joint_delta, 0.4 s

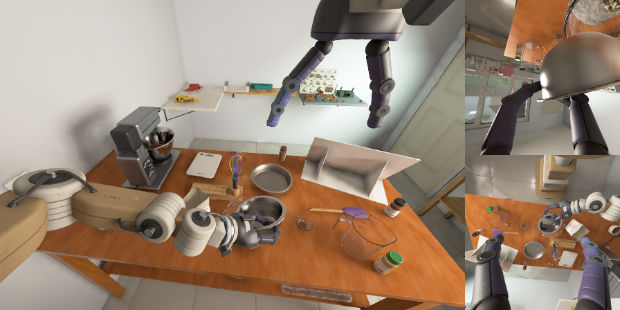R joints 166 -9 -142 74 -67 88 63, 334 -125 614, 0 0 -100, 0 100 0, 126, tips 0 -74 146, 0 74 147. L joints 73 17 -103 113 -13 -35 1, 354 -105 276, 34 -79 -51, 88 46 -12, 0, tips 0 7 144, 0 -5 145. Torso joints 743. Base. Head 1 38. Camera 102 2 725, 79 2 -62, 3 -100 0

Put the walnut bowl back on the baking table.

R500499500499500500499500i500500500 L487555372573721421029500t500474484i500537472 B500500500
